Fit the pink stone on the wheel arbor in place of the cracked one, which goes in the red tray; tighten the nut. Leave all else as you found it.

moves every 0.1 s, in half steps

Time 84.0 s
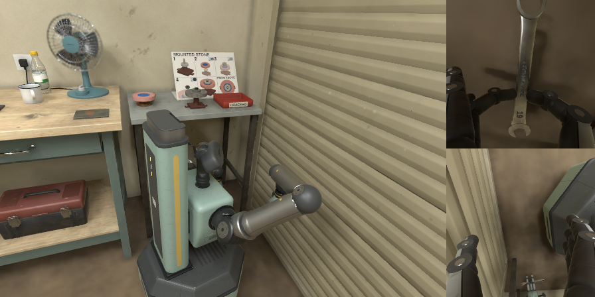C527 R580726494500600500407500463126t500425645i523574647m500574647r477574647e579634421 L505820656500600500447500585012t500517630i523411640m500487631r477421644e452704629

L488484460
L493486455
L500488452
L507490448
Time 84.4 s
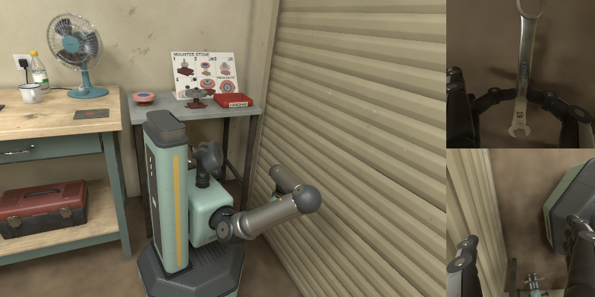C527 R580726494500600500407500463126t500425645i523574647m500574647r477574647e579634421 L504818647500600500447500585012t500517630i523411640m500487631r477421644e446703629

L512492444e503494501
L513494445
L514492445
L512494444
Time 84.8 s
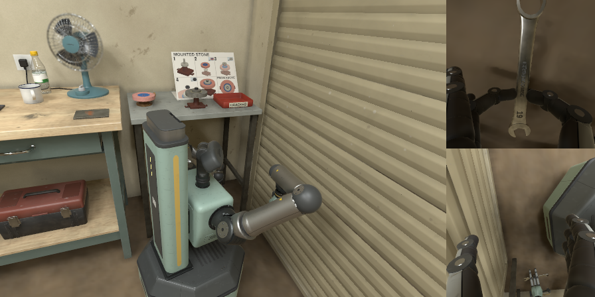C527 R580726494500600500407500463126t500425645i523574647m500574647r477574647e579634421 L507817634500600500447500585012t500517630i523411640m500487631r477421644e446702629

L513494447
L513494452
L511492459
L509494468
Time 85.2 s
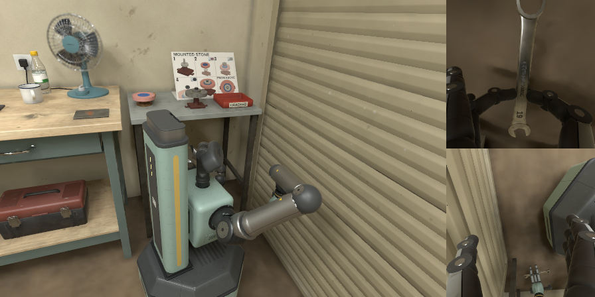C527 R580726494500600500407500463126t500425645i523574647m500574647r477574647e579634421 L509816625500600500447500585012t500517630i523411640m500487631r477421644e448703629

L504496479
L502496488
hold
hold
hold
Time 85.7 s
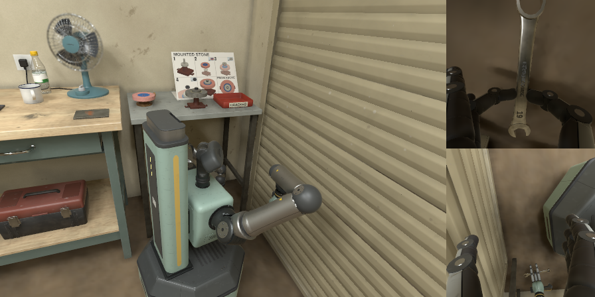C527 R580726494500600500407500463126t500425645i523574647m500574647r477574647e579634421 L510816622500600500447500585012t500517630i523411640m500487631r477421644e449703629

B499497500
B495488501
B490476503
B486463504
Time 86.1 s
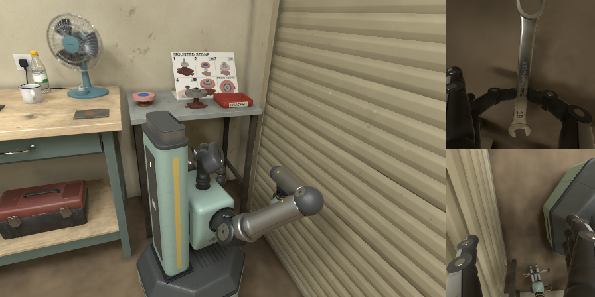C527 R580726490500600500407500463126t500425645i523574647m500574647r477574647e580634416 L510816617500600499447501585012t500517630i523411640m500487631r477421644e449703623

B482453504
L500496500 B480448505
B478444506
B478444506
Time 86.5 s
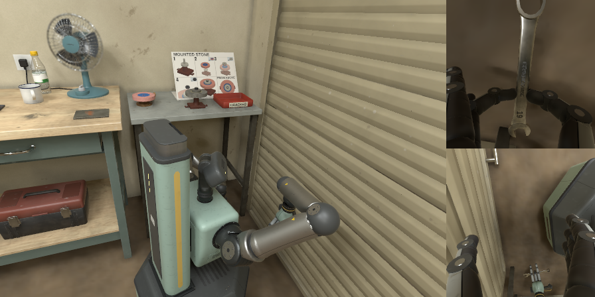C527 R584726468500600500408500462126t500425645i523574647m500574647r477574647e585634394 L512816594500600500445500584012t500517630i523411640m500487631r477421644e451703599

B480447505
B482453505
B485460504
B489471503
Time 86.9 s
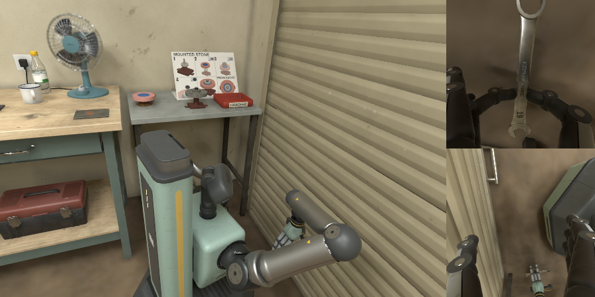C527 R588726447500600500408500460126t500425645i523574647m500574647r477574647e590634374 L515815572500600500444500583012t500517630i523411640m500487631r477421644e453703577

B493484501
hold
hold
hold
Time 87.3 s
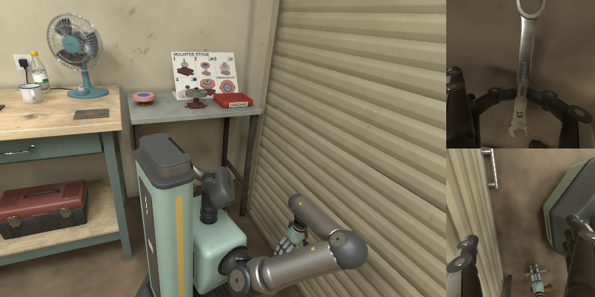C527 R589726443500600500408500460126t500425645i523574647m500574647r477574647e591634370 L515816568500600500444500583012t500517630i523411640m500487631r477421644e454703573

hold
hold
L510490492
L520482481
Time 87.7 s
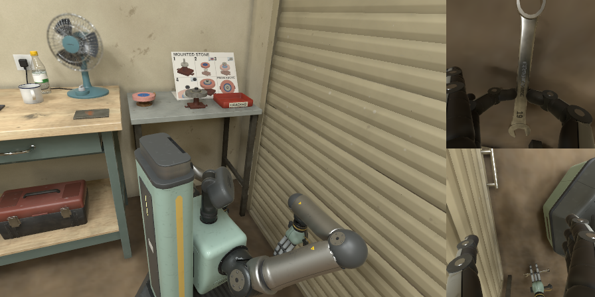C527 R589726443500600500408500460126t500425645i523574647m500574647r477574647e591634370 L516815567500600500444500583012t500517630i523411640m500487631r477421644e454703573

L534474471
L542470464
L546466460
L546464458
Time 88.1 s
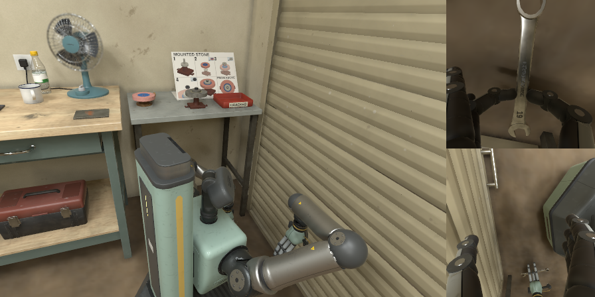C527 R589726443500600500408500460126t500425645i523574647m500574647r477574647e591634370 L524809560500600500444500583012t500517630i523411640m500487631r477421644e461702574

L547462457
L546462458
L547460457e552484501
L543460457e551482499
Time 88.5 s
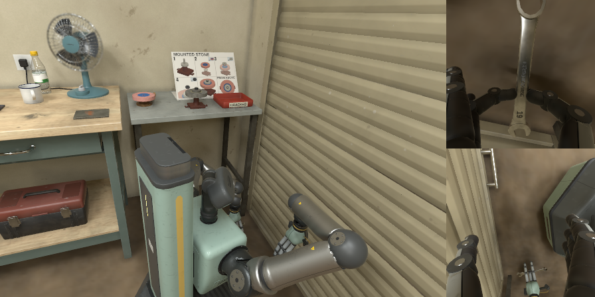C527 R589726443500600500408500460126t500425645i523574647m500574647r477574647e591634370 L534802550500600500444501583012t500517630i523411640m500487631r477421644e472700574

L542460459e552486496
L545458456e556476495
L543458457e559464491
L541456458e561456486
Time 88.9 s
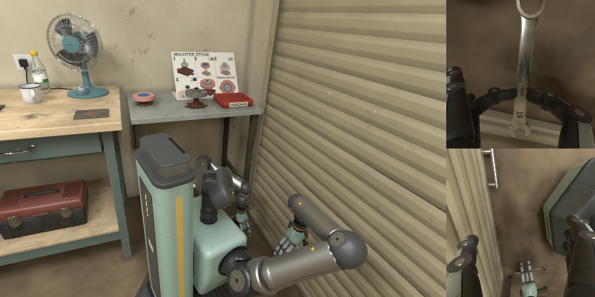C527 R589726443500600500408500460126t500425645i523574647m500574647r477574647e591634370 L544793541500600500444500583012t500517630i523411640m500487631r477421644e484694573

L539456458e558454483
L539456456e553460483
L539456456e554456478
L539454456e549452478
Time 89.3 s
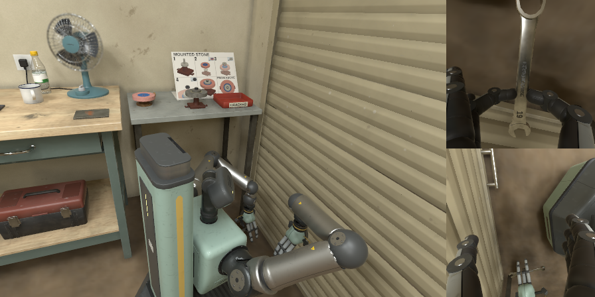C527 R589725443500600500408500460126t500425645i523574647m500574647r477574647e591634370 L552784531500600500444500583012t500517630i523411640m500487631r477421644e496684569

L537454457e549448472
L538452455e545450471
L535456458e539464474
L534456461e535472475
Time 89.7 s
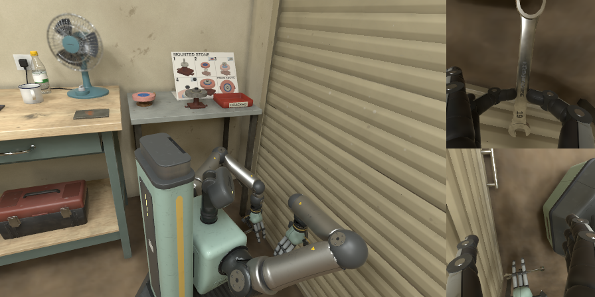C527 R589726443500600500408500460126t500425645i523574647m500574647r477574647e591634370 L560774522500600500444500583012t500517630i523411640m500487631r477421644e506674563

L528462467e532468472
L523468471499500498500e524462473
L518476480e516474481
L510484487e512488487
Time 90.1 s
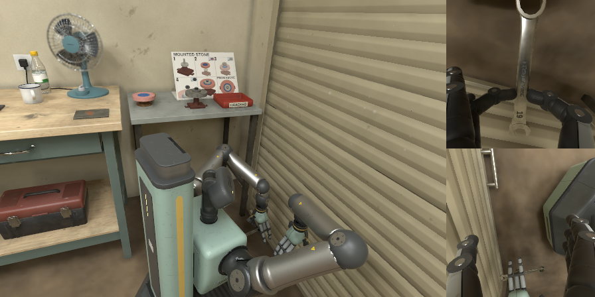C527 R589725443500600500408500460126t500425645i523574647m500574647r477574647e591634370 L565768516500600499444500583012t500517630i523411640m500487631r477421644e511668558

L504492494
L501496497
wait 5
L498498501
hold
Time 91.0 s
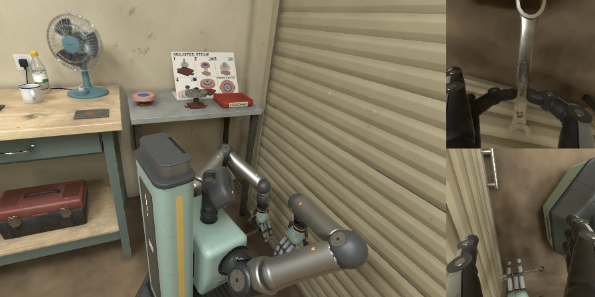C527 R589726443500600500408500460126t500425645i523574647m500574647r477574647e591634370 L566767515500600499444501583012t500517630i523411640m500487631r477421644e512667557

hold
L500498500
hold
L500496500
R500492500 L500492500
R500486500e501488502 L500484500e504486499
R498480501e503478503 L500478500e504478499
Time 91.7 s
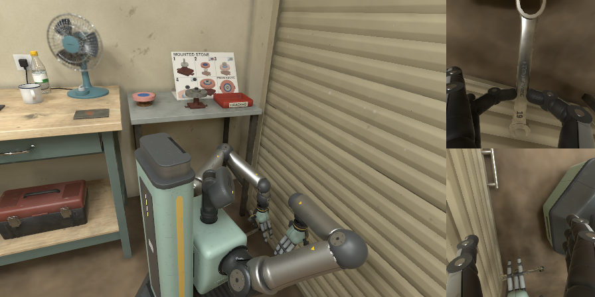C527 R589724443500600500408500460126t500425645i523574647m500574647r477574647e591633369 L566766515500600499444501583012t500517630i523411640m500487631r477421644e511666557

R497474499e503472503 L500472500502500499500e504474499
R499468498e503470501 L498468501e502470499
R500460500e501464502 L497460499e502464499
R498456501e501460502 L499456498e500460500
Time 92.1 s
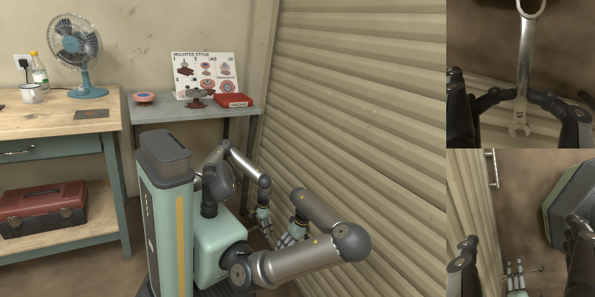C527 R589718443500600500408500460126t500425645i523574647m500574647r477574647e591626369 L566760515500600500444500583012t500517630i523411640m500487631r477421644e512659557

R498450501e498456501 L500450500e500456500
R499448498e496454500 L500446500e497454499
R499452498e498458501 L500450500e498456501
R500458500e501460502 L500456500e500460500
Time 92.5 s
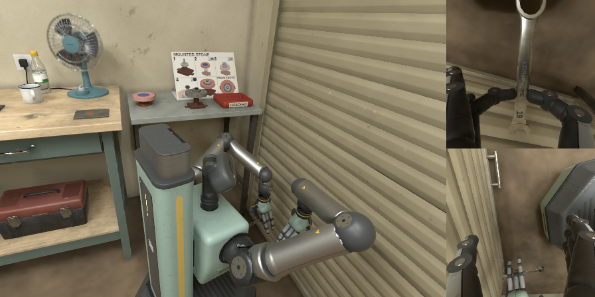C527 R589707443500600500408500460126t500425645i523574647m500574647r477574647e590616369 L566748515500600500444500583012t500517630i523411640m500487631r477421644e511649557

R498460501e501460504 L500458500e502460499
R497460499e501460504 L499458498e502462499
R497458499e503460501 L499456498e502460499
R500456500e501460502 L498456501e500460500
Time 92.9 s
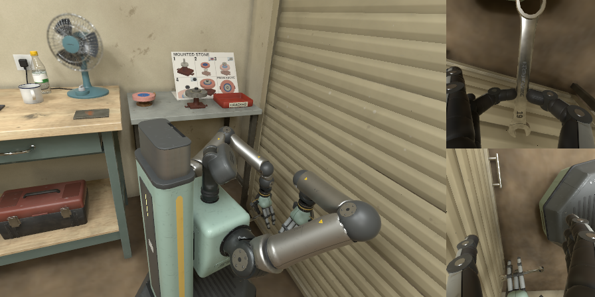C527 R589698443500600500408500460126t500425645i523574647m500574647r477574647e590607369 L566739515500600500444500583012t500517630i523411640m500487631r477421644e511640557

R500460500e501462502 L498460501e500462500
R499462498e503462503 L500462500e502464499
R497458499e503460501 L500456500e502460499
R498458501e501460504 L499456498e502460499
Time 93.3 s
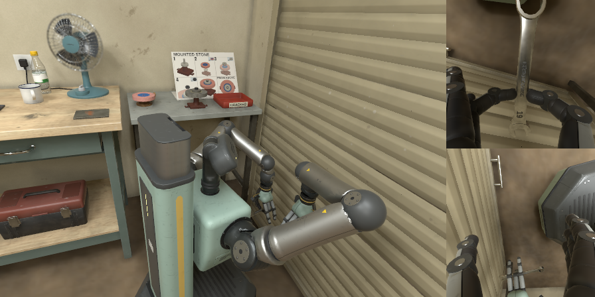C527 R589689443500600500408500460126t500425645i523574647m500574647r477574647e590599369 L566730515500600500444500583012t500517630i523411640m500487631r477421644e511631557

R500460500e501460504 L499458498e502460499
R500460500e503460503 L500460500e502462499
R497456499e501458502 L498456501e500458500
R497456499e501458502 L498456501e500458500
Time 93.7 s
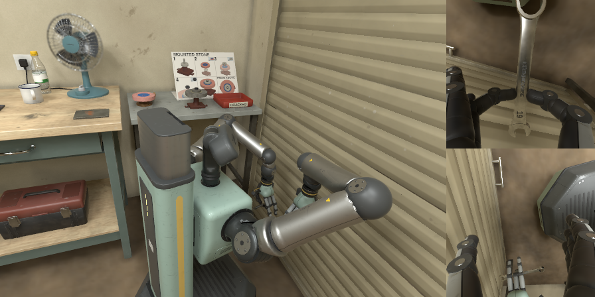C527 R589681443500600500408500460126t500425645i523574647m500574647r477574647e590589369 L566723515500600500444500583012t500517630i523411640m500488631r477421644e511622557

R499460498e501460502 L500458500e502462499
R500456500e501460502 L500454500e500460500
R498456501e501460502 L497454499e500458500
R497458499e501460504 L497456499e502460499
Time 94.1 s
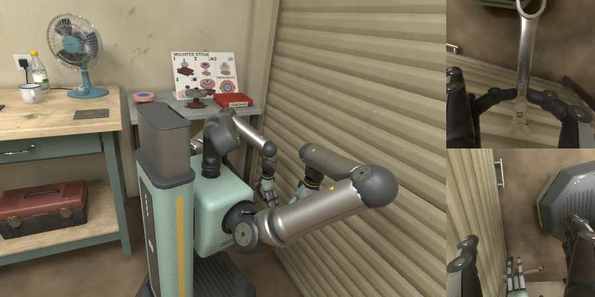C527 R589671443500600500408500460126t500425645i523574647m500574647r477574647e590581369 L566712515500600500444500583012t500517630i523411640m500487631r477421644e511613557

R499460498e503460503 L500460500e502462499
R500456500e501458502 L500456500e502458499
R498458501e501458504 L499456498e502460499
R497456499e501458502 L499454498e502458499
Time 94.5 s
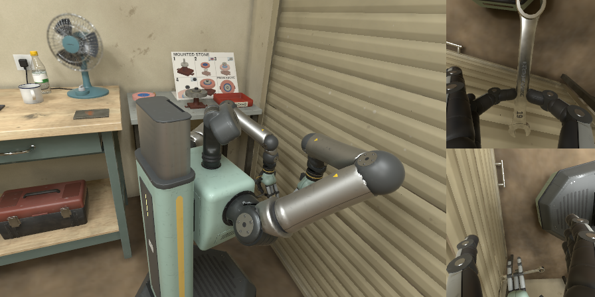C527 R589662443500600500408500460126t500425645i523574647m500574647r477574647e590571369 L566703515500600500444500583012t500517630i523411640m500488631r477421644e511604557

R497458499e503460503 L498458501e502460499
R498458501e503458503 L498458501e500458500
R498458501e501458504 L498458501e502460499
R499458498e501460502 L499456498e502460499
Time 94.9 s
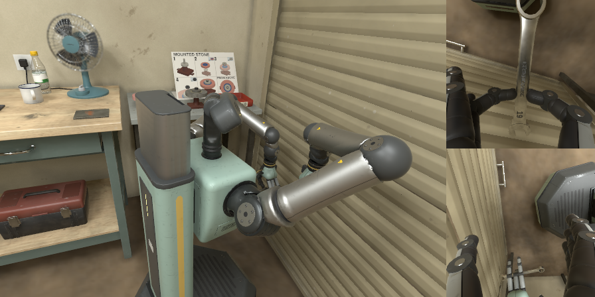C527 R589653443500600500408500460126t500425645i523574647m500574647r477574647e590562369 L566694515500600500444500583012t500517630i523411640m500488631r477421644e511595557

R499458498e501460502 L499456498e502460499
R497456499e501458502 L499454498e500458500
R498456501e501458502 L498454501e500458500
R498456501e501460504 L498456501e500460500
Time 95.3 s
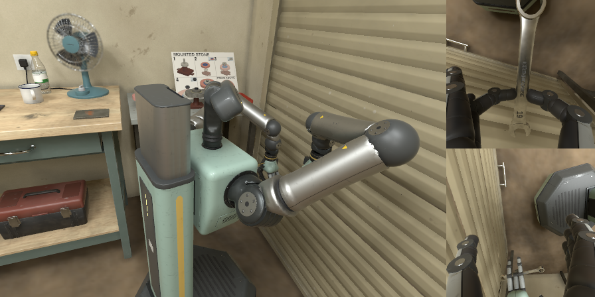C527 R589644443500600500408500460126t500425645i523574647m500574647r477574647e590553369 L566685515500600500444500583012t500517630i523411640m500488631r477421644e511585557

R497458499e501462504 L498460501e502462499
R499460498e501460502 L499458498e502462499
R499458498e501460502 L499456498e502460499
R498460501e503462503 L499460498e502462499
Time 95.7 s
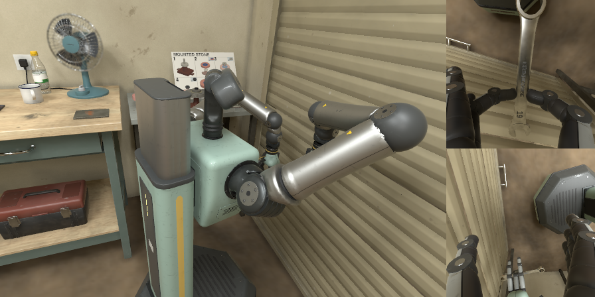C527 R589635443500600500408500460126t500425645i523574647m500574647r477574647e590544369 L566676515500600500444500583012t500517630i523411640m500488631r477421644e511577557

R498462501e503462503 L498462501e502462499
R497466499e504462505 L498464501e503464501
R497472499e507466506 L498470501e504468500
R497478499e506476504 L497478499e504478500
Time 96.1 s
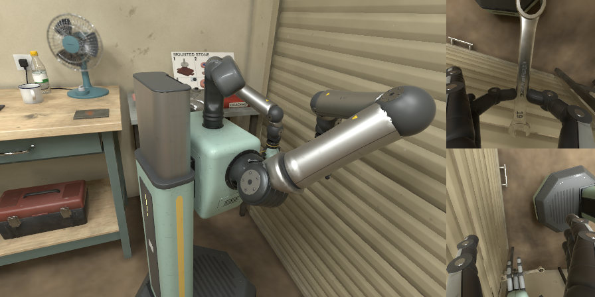C527 R589628443500600500408500460126t500425645i523574647m500574647r477574647e591536369 L566669515500600500444500583012t500517630i523411640m500488631r477421644e512569557

R500484500e503486503 L499484498e502486499
Re501494502
L498494501
R497496499
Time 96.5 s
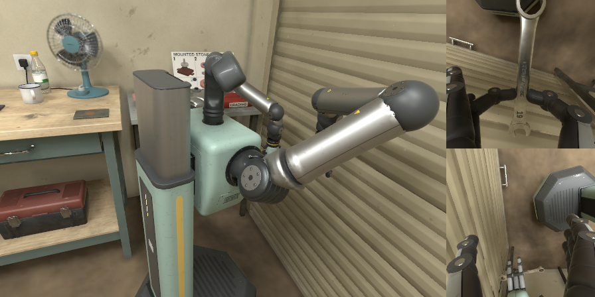C527 R589626443500600500408500460126t500425645i523574647m500574647r477574647e591534370 L566667515500600500444500583012t500517630i523411640m500488631r477421644e512567557

hold
hold
hold
L499494498
R497492499e501494502 L499490498e502494499
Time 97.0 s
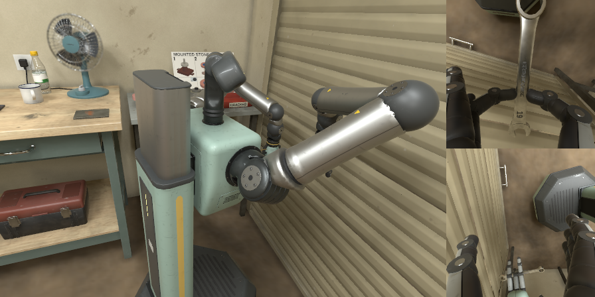C527 R589626443500600500408500460126t500425645i523574647m500574647r477574647e591534369 L566667515500600500444500583012t500517630i523411640m500488631r477421644e512567557

R497484499e501486502 L498484501e500486500
R498478501e501480504 L498478501e500480500
R498472501e501474504 L497470499e502474499
R497464499e503466503 L497464499e502468499
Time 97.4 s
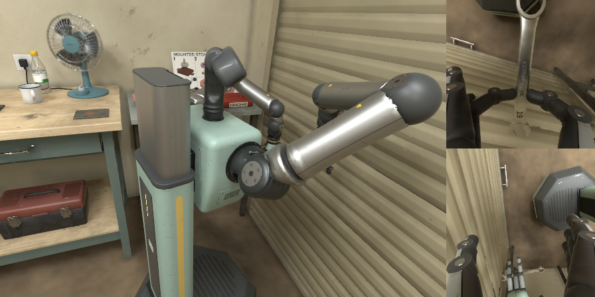C527 R589621443500600500408500460126t500425645i523574647m500574647r477574647e591530369 L566663515500600500444500583012t500517630i523411640m500488631r477421644e512562557

R499458498e503460503 L499458498e502462499
R499456498e501458502 L499454498e502458499
R497450499e496456501 L498448501e499454498
R498448501e496456501 L498446501e497454499
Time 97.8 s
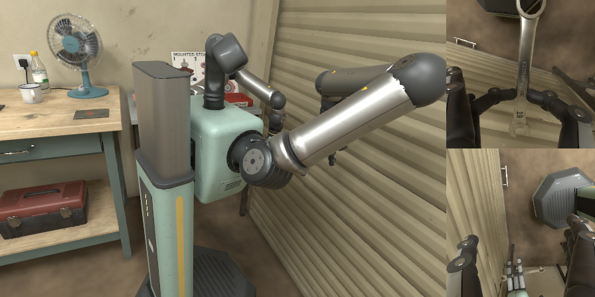C527 R589612443500600500408500460126t500425645i523574647m500574647r477574647e590521369 L566653515500600500444500583012t500517630i523411640m500488631r477421644e512553557

R498452501e499458503 L497452499e500460500
R497458499e501460504 L499458498e502462499
R497460499e501460504 L500458500e502460499
R497460499e501460504 L500458500e502460499
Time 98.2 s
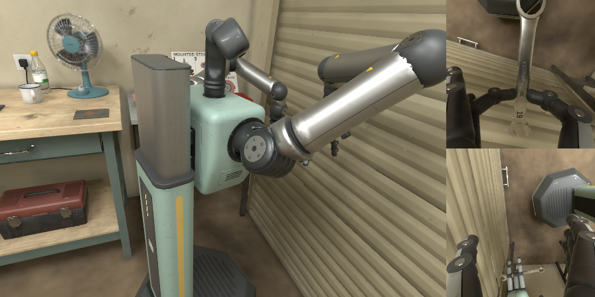C527 R589602443500600500408500460126t500425645i523574647m500574647r477574647e590511369 L566643515500600500444500583012t500517630i523411640m500488631r477421644e511544557

R497458499e501460504 L497456499e502460499
R497456499e501460502 L497454499e502460499
R499458498e501460504 L497456499e502460499
R499460498e503460503 L500460500e502462499
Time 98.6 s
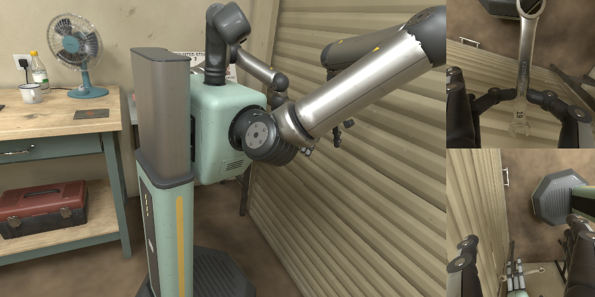C527 R589593443500600500408500460126t500425645i523574647m500574647r477574647e590503369 L566634515500600500444500583012t500517630i523411640m500488631r477421644e511535557

R498458501e501458504 L500458500e502460499
R498458501e501460504 L497458499e502460499
R497458499e503462503 L497458499e502460499
R497456499e501460502 L497456499e502460499
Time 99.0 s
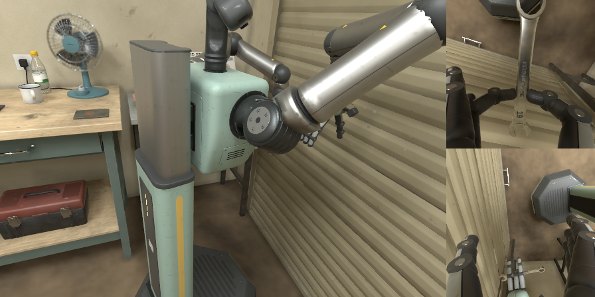C527 R589584443500600500408500460126t500425645i523574647m500574647r477574647e590494369 L566626515500600500444500583012t500517630i523411640m500488631r477421644e511526557

R497456499e501458504 L499454498e502460499
R497458499e501458504 L497456499e502460499
R497462499e503460503 L498460501e502460499
R497456499e501458504 L498454501e502458499
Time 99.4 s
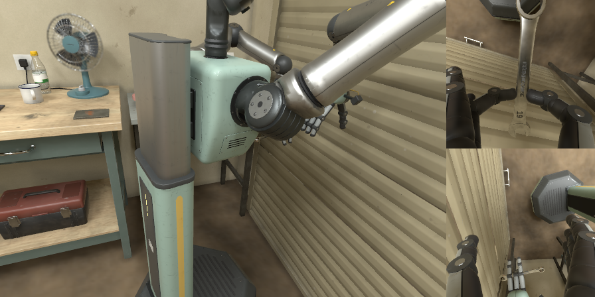C527 R589575443500600500408500460126t500425645i523574647m500574647r477574647e590484369 L566616515500600500444500583012t500517630i523411640m500488631r477421644e511517557

R497456499e501460504 L497456499e502460499
R498458501e501460504 L497458499e502460499
R497460499e501462504 L497460499e502462499
R497458499e501460502 L500456500e502460499
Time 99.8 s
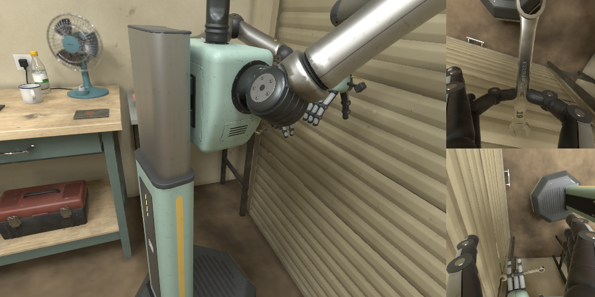C527 R589567443500600500408500460126t500425645i523574647m500574647r477574647e590476369 L566609515500600500444500583012t500517630i523411640m500488631r477421644e511508557

R497458499e501460504 L499456498e502460499
R497460499e501460504 L497458499e502462499
R497458499e501460504 L497458499e502462499
R497456499e501460504 L498456501e502460499
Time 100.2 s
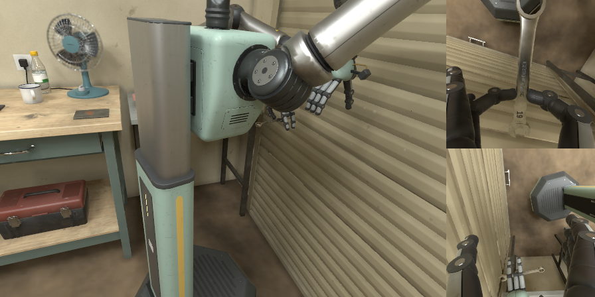C527 R589558443500600500408500460126t500425645i523574647m500574647r477574647e590467369 L566600515500600500444500583012t500517630i523411640m500488631r477421644e511499557

R497458499e501460504 L497456499e502460499
R497458499e501460504 L497456499e502460499
R497458499e501460504 L497458499e502460499
R497460499e504460505 L497460499e502462499
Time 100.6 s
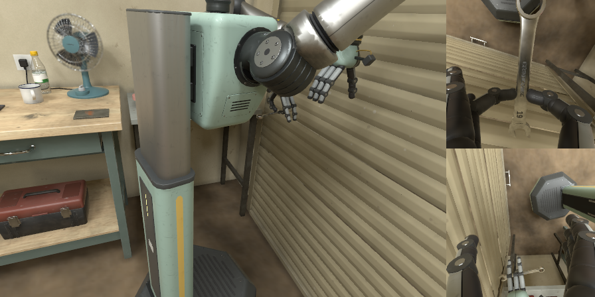C527 R589549443500600500408500460126t500425645i523574647m500574647r477574647e590458369 L566591515500600500444500583012t500517630i523411640m500488631r477421644e511490557

R497458499e501458504 L499456498e502458499
R497458499e501460504 L500456500e502460499
R497458499e501460504 L498456501e502460499
R498458501e501460504 L497456499e502460499
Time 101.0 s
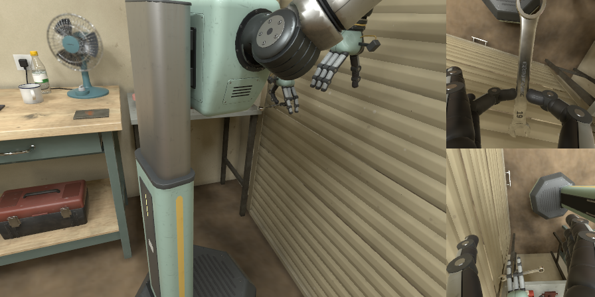C527 R589539443500600500408500460126t500425645i523574647m500574647r477574647e590449369 L566581515500600500444500583012t500517630i523411640m500488631r477421644e511481557

R498460501e501460504 L497458499e502462499
R497460499e504462505 L497460499e502462499
R497464499e506462504 L497464499e504464500
R497472499e507466506 L497472499e504468500
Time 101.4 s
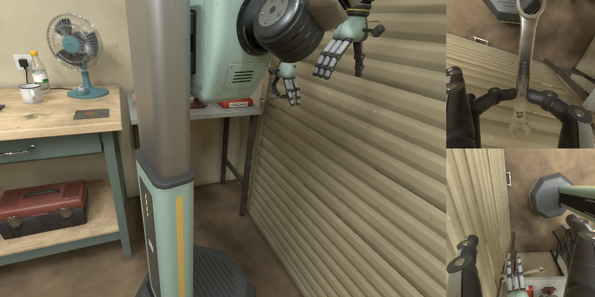C527 R589532443500600500408500460126t500425645i523574647m500574647r477574647e591440369 L566573515500600500444500583012t500517630i523411640m500488631r477421644e512473557

R497480499e504476505 L497480499e504478499
R497486499e501486504 L497484499e502488499
R497490499 Le500494500
R497494499
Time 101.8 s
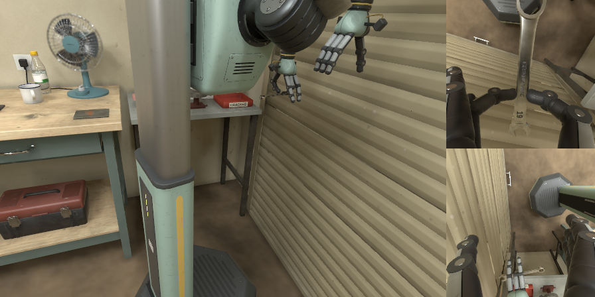C527 R589528443500600500408500460126t500425645i523574647m500574647r477574647e591437369 L566570515500600500444500583012t500517630i523411640m500488631r477421644e512469557

hold
hold
B500502502
B503510511
L496496501 B506522526
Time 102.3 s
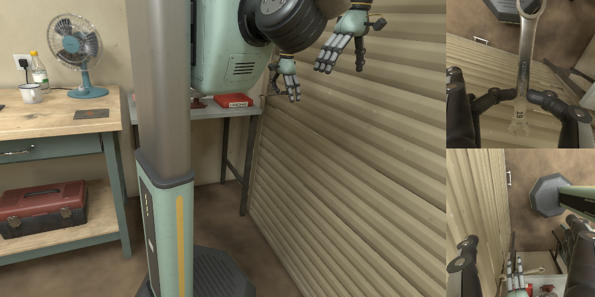C527 R589528444500600500409500460126t500425645i523574647m500574647r477574647e591437372 L566570515500600500444500583012t500517630i523411640m500487631r477421644e510469559

B508535542
B510547555
B512555564
B513558567
